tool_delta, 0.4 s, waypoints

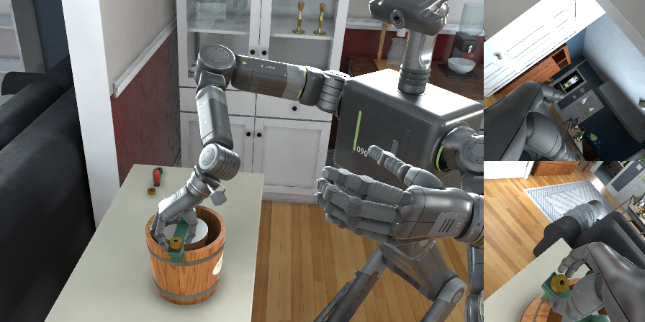R -128 721 865, 1 100 0, -98 1 -21, 38, tips 15 20 124, 24 73 125, 6 72 125, -10 41 62, -22 40 56. L 147 284 491, -73 -16 66, 65 11 75, 96, tips 15 12 123, 21 -106 124, 4 -106 125, -13 -107 122, -28 -104 102. Base. Camera 964, 2 50 87, 100 -4 0

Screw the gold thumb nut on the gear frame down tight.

R498501501500500411499t500501500i500500500m500500500r500500503l501499503 L500500501 B500500500
